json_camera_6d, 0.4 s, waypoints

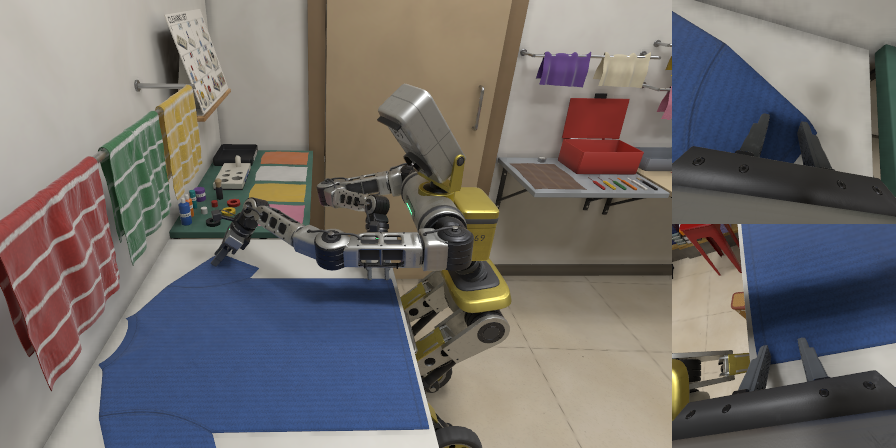R 123 151 1251, 1 99 -16, -100 0 -4, 39. L -360 101 1311, -63 69 35, -3 -48 88, 41. Base. Camera 1526, 2 -88 -48
{"right": {"position": [0.123, 0.151, 1.251], "rotation": [0.043, -0.164, -0.985, -0.999, -0.001, -0.044], "gripper": 0.039}, "left": {"position": [-0.360, 0.101, 1.311], "rotation": [-0.774, -0.545, -0.324, -0.031, -0.478, 0.878], "gripper": 0.041}, "base": [0.000, 0.000, 0.000]}

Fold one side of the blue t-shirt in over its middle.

{"right": {"position": [0.118, 0.155, 1.250], "rotation": [0.044, -0.165, -0.985, -0.999, -0.002, -0.044], "gripper": 0.029}, "left": {"position": [-0.361, 0.106, 1.308], "rotation": [-0.775, -0.543, -0.323, -0.031, -0.478, 0.878], "gripper": 0.030}, "base": [0.000, 0.000, 0.000]}
